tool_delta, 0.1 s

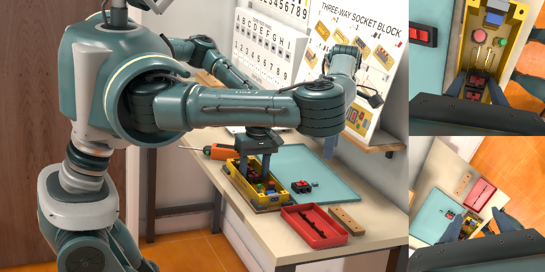R 321 513 1186, 0 100 0, -35 0 -93, 66. L 177 699 1391, 1 100 0, -95 1 -33, 51. Base. Camera 732, 2 39 92, 100 -6 0

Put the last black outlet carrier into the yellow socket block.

R500500500 L500501499500500500507 B500500500
